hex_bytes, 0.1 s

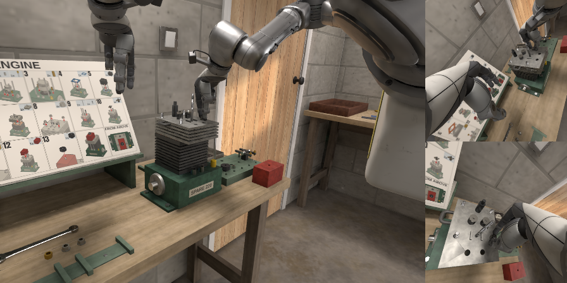R -19 167 812, 0 100 0, -34 0 94, 4, tips 16 36 134, 17 65 134, 7 48 69, -11 46 61. L -187 69 608, 0 100 0, 20 0 -98, 66, tips 12 -10 134, 26 -92 135, 7 -92 135, -11 -44 71. Base. Camera 422, 2 29 96, 100 -6 0

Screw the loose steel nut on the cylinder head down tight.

7FB7FC8007F8808590F2C8008008008008008008008008008008008008008008008008008005C1800800800800800800800800800800800800800800800
